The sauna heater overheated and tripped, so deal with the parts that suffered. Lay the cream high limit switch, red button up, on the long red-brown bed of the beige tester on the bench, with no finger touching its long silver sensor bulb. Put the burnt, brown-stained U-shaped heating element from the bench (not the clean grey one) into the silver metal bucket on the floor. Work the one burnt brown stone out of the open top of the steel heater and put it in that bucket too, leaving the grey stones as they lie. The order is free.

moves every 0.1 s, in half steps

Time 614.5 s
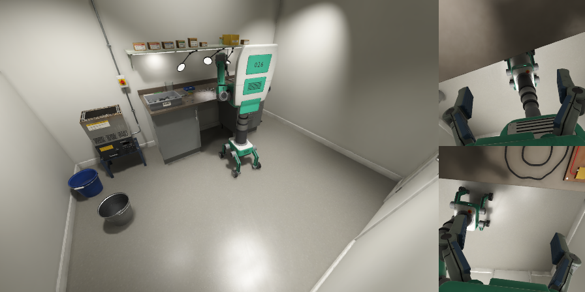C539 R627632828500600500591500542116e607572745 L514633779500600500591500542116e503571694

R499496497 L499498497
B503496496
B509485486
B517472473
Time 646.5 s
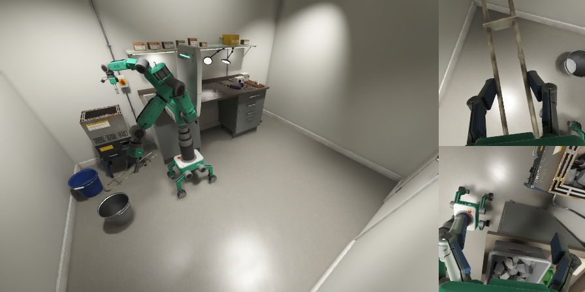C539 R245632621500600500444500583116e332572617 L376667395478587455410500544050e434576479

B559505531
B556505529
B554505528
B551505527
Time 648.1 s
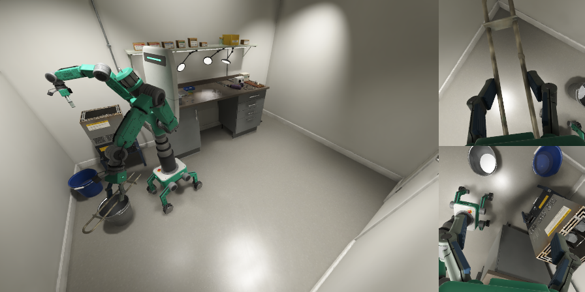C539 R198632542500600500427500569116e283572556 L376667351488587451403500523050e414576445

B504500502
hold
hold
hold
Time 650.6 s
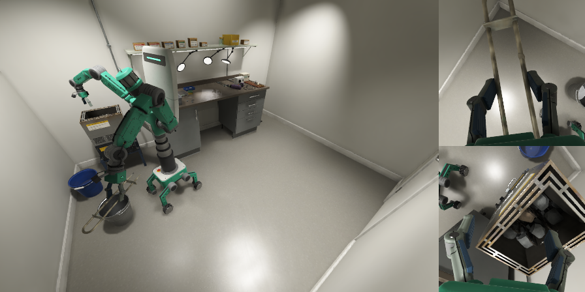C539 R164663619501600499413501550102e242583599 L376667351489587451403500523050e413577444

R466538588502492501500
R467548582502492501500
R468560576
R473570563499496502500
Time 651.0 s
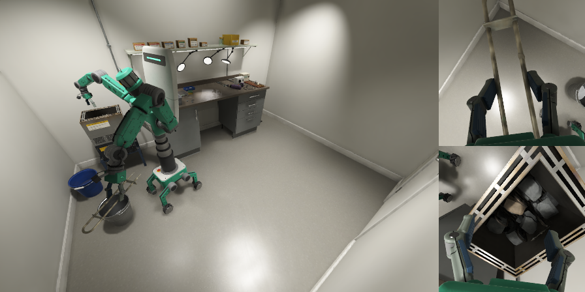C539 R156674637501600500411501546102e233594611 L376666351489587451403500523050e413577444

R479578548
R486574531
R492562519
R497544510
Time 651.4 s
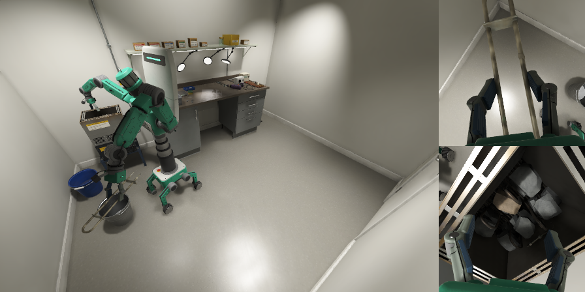C539 R152690645501600499410501544102e227606618 L376666351489587451403500523050e413577444

R499528506
R501512503
hold
hold
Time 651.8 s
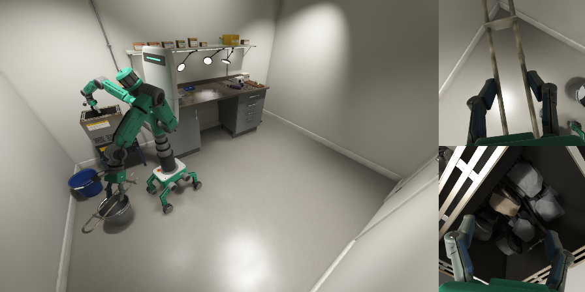C539 R152695646500600499410501544102e225608619 L376666351489587451403500523050e413577444

hold
hold
hold
R504494500
R505492498
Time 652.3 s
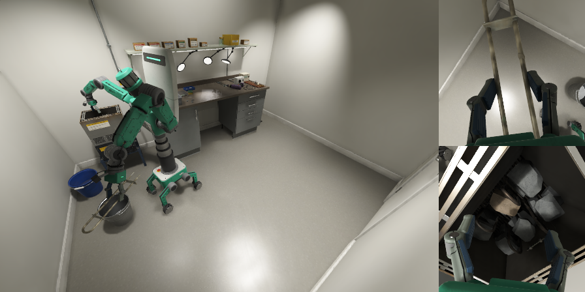C539 R152695646500600499410500544102e226608619 L376666351489587451403500523050e413577444

R504492500
hold
hold
R514506503500498500503
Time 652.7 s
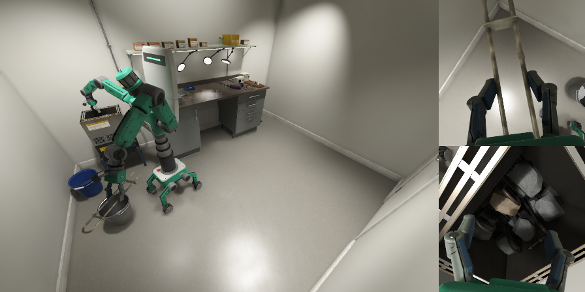C539 R152694646500600499410500544102e226607619 L376666351489587451403500523050e413577444

R524514506
R529522509502498501500
R527530508502498501500
R519542506
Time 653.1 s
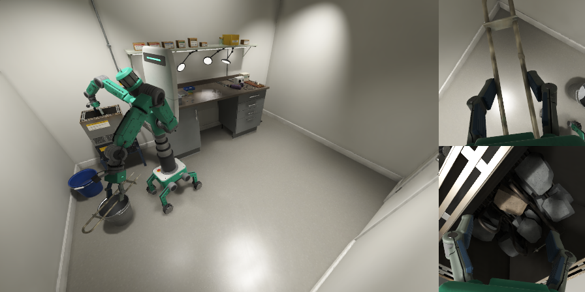C539 R157701647500600500410500543105e227606620 L376666351489587451403500523050e413577444

R510552503
R504556502
R502556501e482536499
R502552501
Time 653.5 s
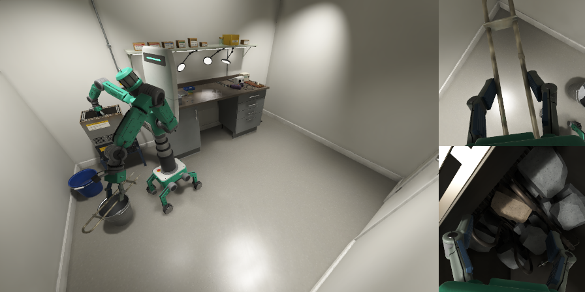C539 R157713648500600500410500543105e224612621 L376666351489587451403500523050e413577444

R503550499
R504550500
R502550501
R502550501
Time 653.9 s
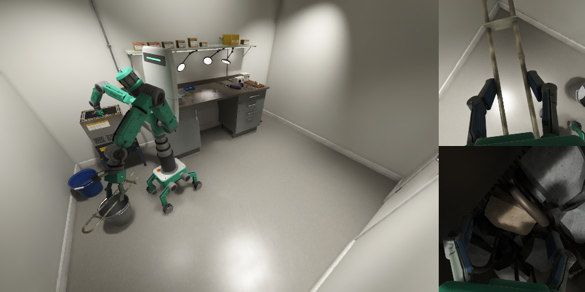C539 R157725648500600500410500543105e221619622 L376666351489587451403500523050e413577444

R502548501
R504538500
R502526501
R503510499
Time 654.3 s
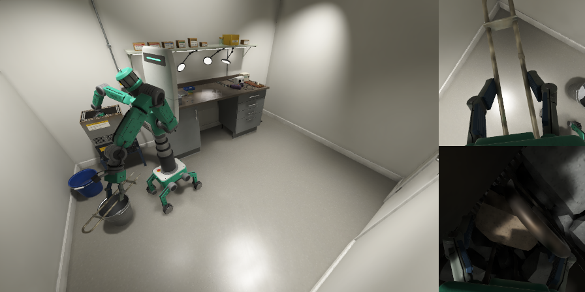C539 R157734648500600500410500543105e219626623 L376666351489587451403500523050e413577444

hold
hold
R503496499500500500460
R502496501500500500460
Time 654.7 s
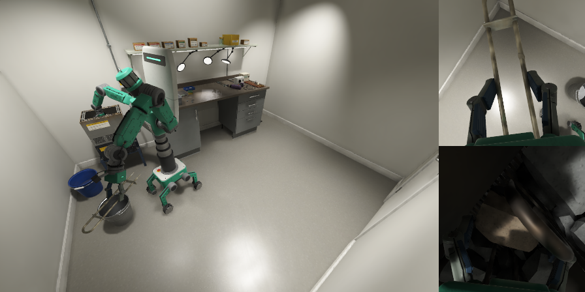C539 R157734648500600500410500543105e219626623 L376666351489587451403500523050e414577444

R502496501500500500460
hold
R503496499499500502460
R503496499499500502490
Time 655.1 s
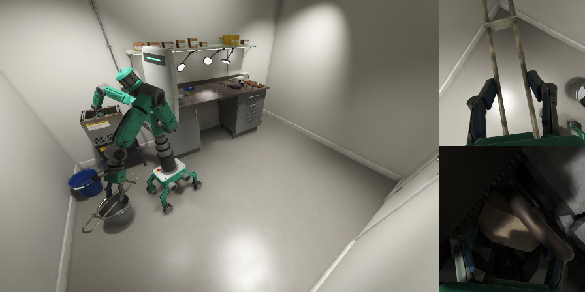C539 R157734648500600500410500543092e219626623 L376666351489587451403500523050e413577444

R503496499500500500490
R503496499500500500490
hold
hold
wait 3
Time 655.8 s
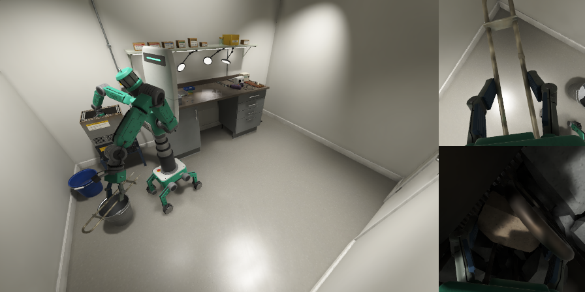C539 R157734648500600500410500543092e219626624 L376666351489587451403500523050e413577444

R502480501
R504462502
R503440504500498500500
R504422502
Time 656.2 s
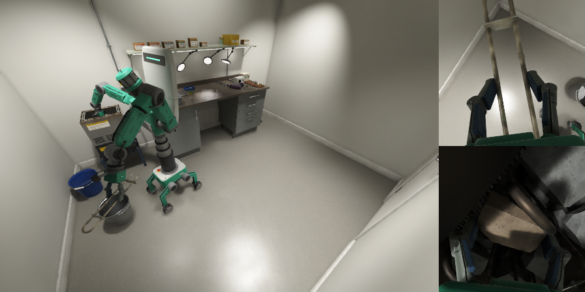C539 R157726648500600500409500542092e221622623 L376666351489587451403500523050e413577444

R504404500
R503392499
R503386499
R503386499
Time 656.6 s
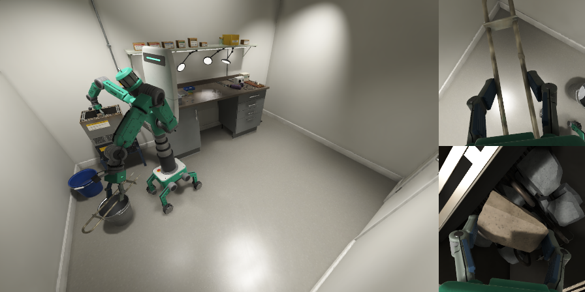C539 R158705648500600500409500542092e226609621 L376666351489587451403500523050e414577444

R503386495e520452476
R507394483
R517420452500498500500
R524450422500496500500
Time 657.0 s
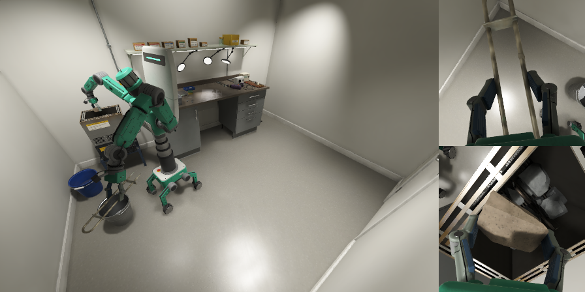C539 R160687641500600500409500541092e231597616 L376666351489587451403500523050e413577444

R529472404
R530484398500496500500
R533492397500496500500
R533492397498496499500
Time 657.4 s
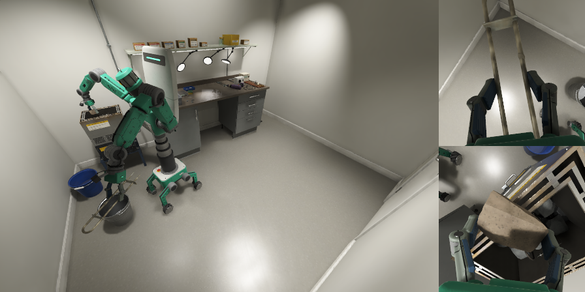C539 R166685620500600501408499539092e237588603 L376666351489587451403500523050e413577444

R533492397498496499500
R530492398498496499500e518482437
R530492398500494500500
R533490397
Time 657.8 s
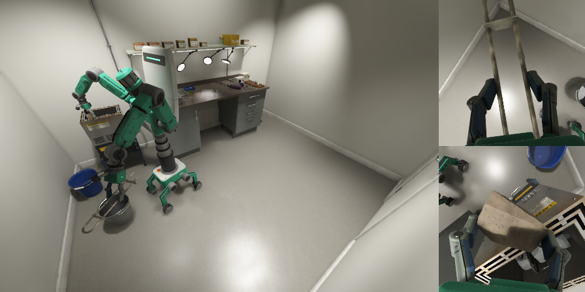C539 R172685598500600501407500535092e242583590 L376667351489587451403500523050e413577444

R532490399498496499500
R532492399498496499500
R532492399497496501500
R532492399499496502500e524496438
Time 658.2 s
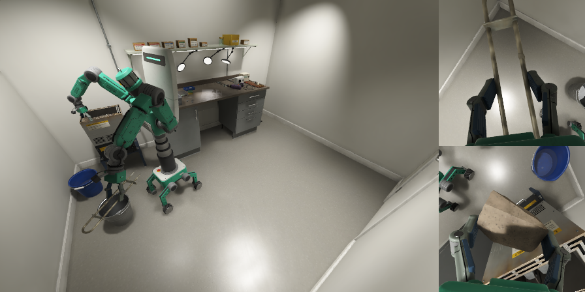C539 R178684576500600501406500533092e247581578 L376666351489587451403500523050e413576444

R532490399500496500500e524502435
R530492403498496499500e523504442
R528492415498496499500
R524492431
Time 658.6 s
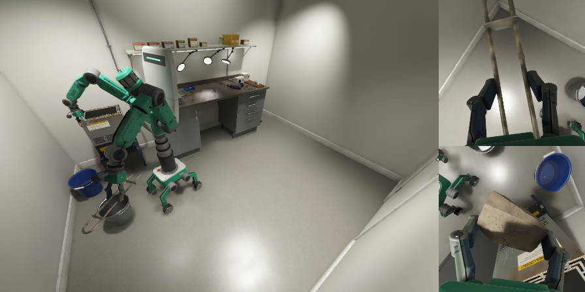C539 R184684556500600501405500530092e253580566 L376667351489587451403500523050e413576444

R516494450497498501500
R510494469497498501500
R505494487
hold
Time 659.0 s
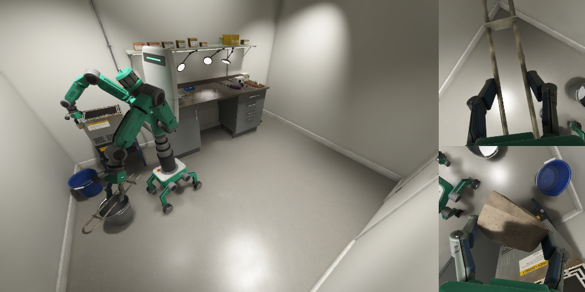C539 R186684550500600500404500529092e255581562 L376667351489587451403500523050e414576444

hold
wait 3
R500494504
R499496506
hold
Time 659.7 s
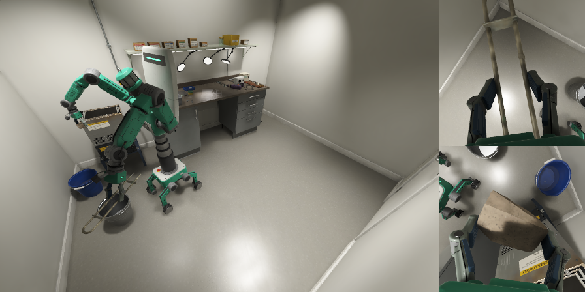C539 R186684550500600500404500529092e255581562 L376667351489587451403500523050e414576444

hold
hold
B501500501
B505503507
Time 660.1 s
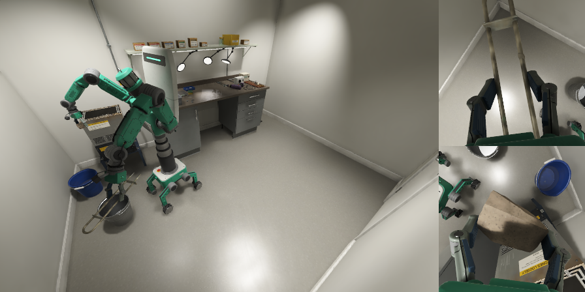C539 R186684549500600500404500529092e254581562 L377667351489587451403500522050e414576444

R502494501 B513507519
B522513532
B531519545
B538524556
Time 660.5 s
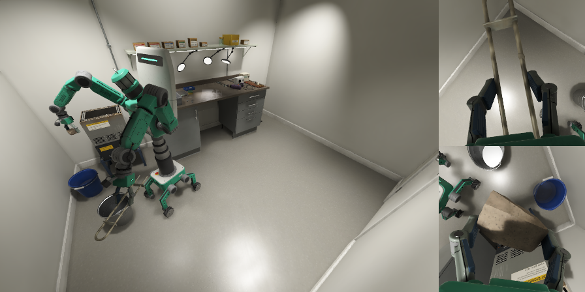C539 R183685519501600500402501519092e252581543 L395666343494586450401501512050e421577440

B544527565
B548530571
B550531575
B551532576
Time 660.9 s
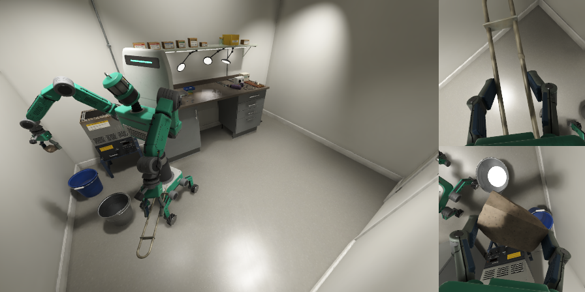C539 R191684459500600500400500497092e253581498 L435667330505587450400500491050e439577432

B550531575
B546529569
B541525562
B535521552
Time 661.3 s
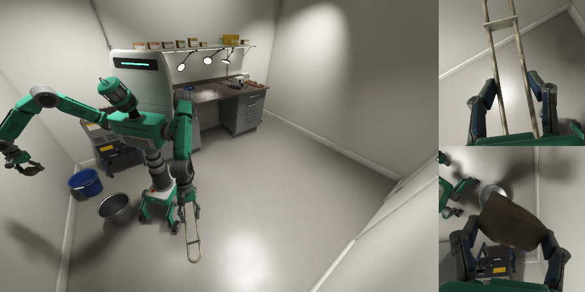C539 R209684405500600501402500478092e261581454 L473667327514587452404500471050e457576428

B527516541
B518511528
B509505514
hold
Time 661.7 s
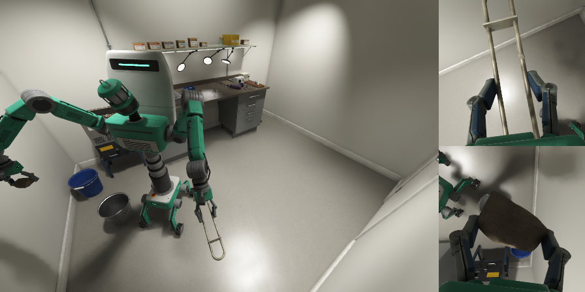C539 R218684387500600501404500471092e267581436 L488667328517587453406499465050e465576428

hold
hold
hold
R504492500
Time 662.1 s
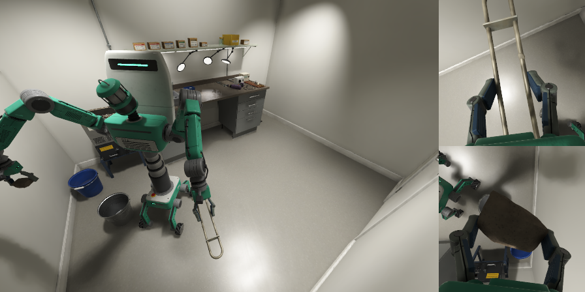C539 R217684388500600500404500471092e267581437 L486666329518587453406500465050e464576427

hold
hold
hold
hold
hold
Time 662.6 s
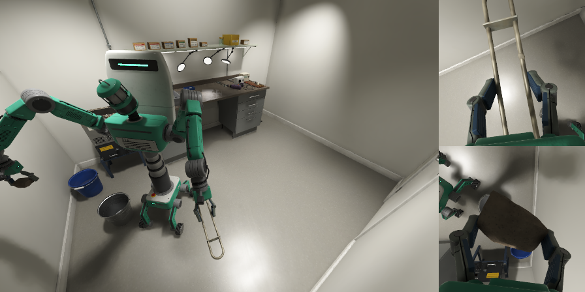C539 R217684388500600500404500471092e268581437 L487667329518587453406500465050e465576427

R501502503e500510496 L500502504e498510495
R501512503e500520496 L501512503e499520493
R501522503e499532497 L499524502e499532493
R499530502e499540497 L499532502e500540496
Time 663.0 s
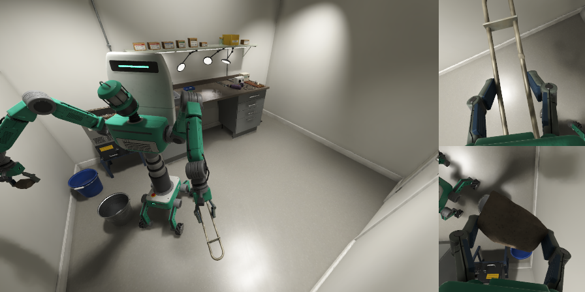C539 R217687388500600500404500471092e268584437 L486670329518587453406500465050e465580427

R498540504e498546495 L500542504e499546493
R498548504e495548493 L500548504e499546490
R499542502e497546494 L498544504e499544490
R499536502e499544497 L499536502e499544493
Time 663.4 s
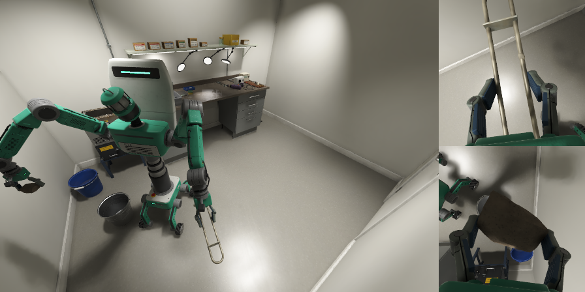C539 R217698388500600500404500471092e267593436 L486681329518587453406500465050e465589426

R501534503e501544498 L499534502e498544495
R501536503e499546497 L500536504e498546495
R499536502e499546497 L498538504e498546495
R499538502e499546497 L501538503e498546495
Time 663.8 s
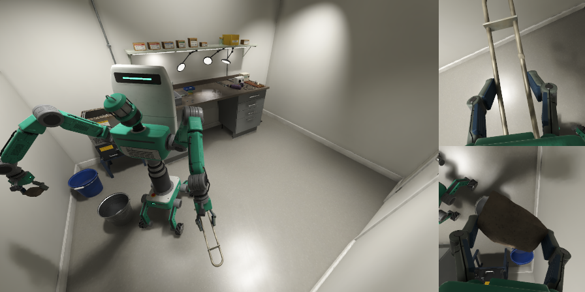C539 R217707388500600500404500471092e267603436 L486690329518587453406500465050e465598426

R501540503e500546496 L501540503e499546493
R501536503e500544496 L501538503e500544496
R501532503e501542498 L499534502e500544496
R499534502e499544497 L498534504e500544496
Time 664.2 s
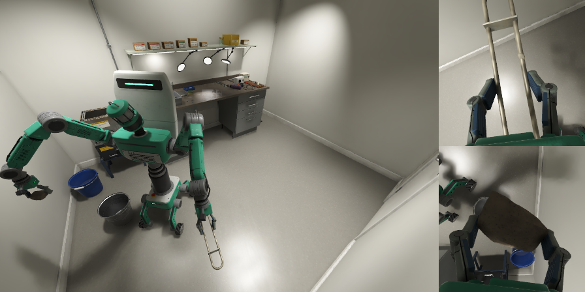C539 R217716388500600500404500471092e267612436 L486699329518587453406500465050e465607426

R499536502e499544497 L500536504e498544495
R499536502e499544497 L501538503e498544495
R501534503e501544498 L499536502e498544495
R501536503e499544497 L499538502e498546495
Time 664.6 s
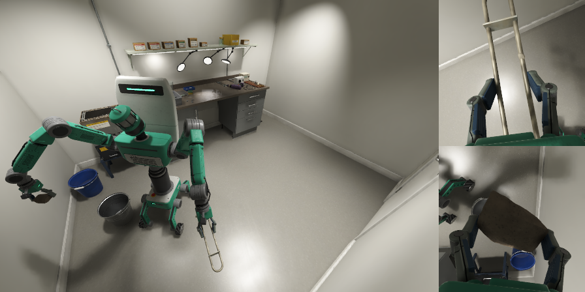C539 R217725388500600500404500471092e267621436 L486708329518587453406500465050e465616426

R501536503e499544497 L501538503e500544496
R499536502e499544497 L501538503e500544496
R499536502e499544497 L501536503e500544496
R501532503e501544498 L499534502e499544497
